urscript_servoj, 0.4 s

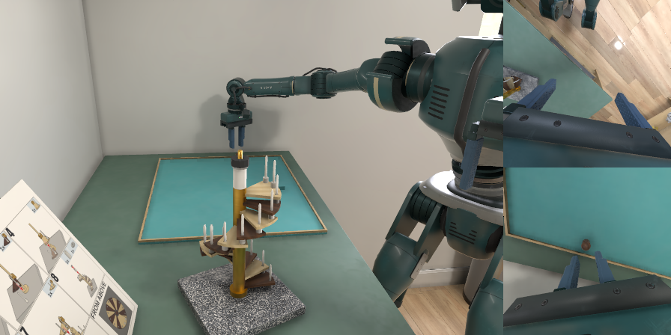R joints 127 114 -121 58 -104 86 -140, 141 -764 67, 0 0 -100, 100 -1 0, 29. L joints 98 47 -75 117 -76 106 -107, 379 174 292, 0 0 -100, 0 100 0, 110. Torso joints 362. Base. Camera 936 307 504, -59 -72 -37, -78 62 2
servoj([2.2155, 1.9865, -2.1155, 1.0169, -1.8135, 1.4927, -2.4464]) # right
rq_move(187) # right
servoj([1.7023, 0.8160, -1.3044, 2.0345, -1.3215, 1.8497, -1.8747]) # left
rq_move(0) # left
set_torso([0.362])
set_base([0.000, 0.000, 0.0000])

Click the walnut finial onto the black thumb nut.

servoj([2.2881, 2.0209, -2.2553, 1.0203, -1.8118, 1.4049, -2.4336]) # right
set_base([0.000, 0.000, 0.0001])
